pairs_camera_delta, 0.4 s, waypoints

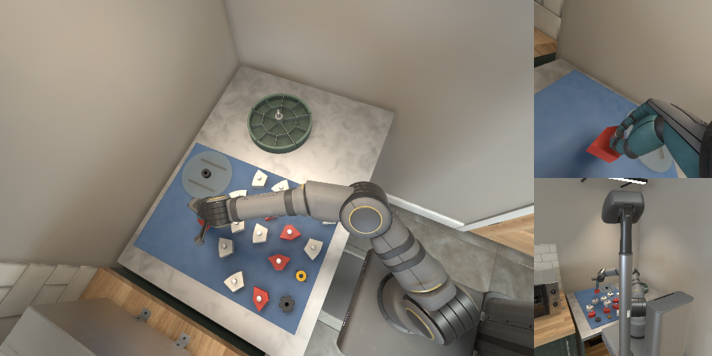R -198 118 786, -1 49 87, -76 -57 32, 3, tips 13 28 104, 13 51 105, 6 37 56. Base. Camera 855, -10 -36 -93

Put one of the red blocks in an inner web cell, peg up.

position x=-10 y=-75 z=+28 rotation rx=+1.5 ry=+4.5 rz=+11.9 grip=-3 thumb thumb_x=+0 thumb_y=+6 thumb_z=-2 index index_x=+1 index_y=-6 index_z=-2 middle middle_x=+0 middle_y=+0 middle_z=+1 | base forward=+0 left=+0 turn_left=+0.0
